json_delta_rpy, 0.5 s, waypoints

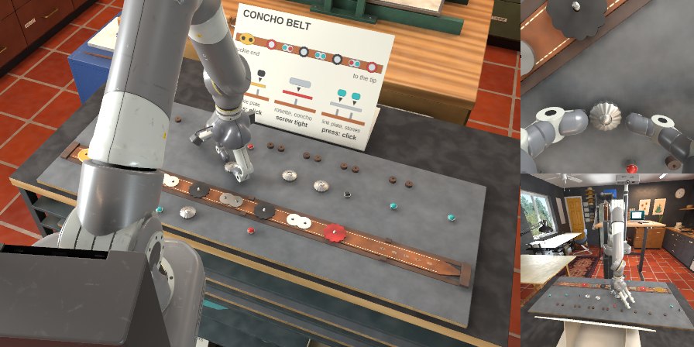R 564 -98 19, 0 0 -100, 82 58 0, 40, tips 0 -33 158, 30 121 160, 0 30 160, -30 123 158. Base. Camera -344 -231 958, 69 5 -73, 7 -100 1

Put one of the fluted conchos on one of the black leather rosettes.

{"arm": {"position": {"x": 0.1, "y": -0.5, "z": 0.4}, "grip": 0.16, "thumb": {"thumb_x": 0.0, "thumb_y": 6.4, "thumb_z": 0.1}, "index": {"index_x": 0.0, "index_y": 3.6, "index_z": -3.5}, "middle": {"middle_x": 0.0, "middle_y": -8.6, "middle_z": 0.0}, "ring": {"ring_x": 0.0, "ring_y": 1.0, "ring_z": -1.0}}}
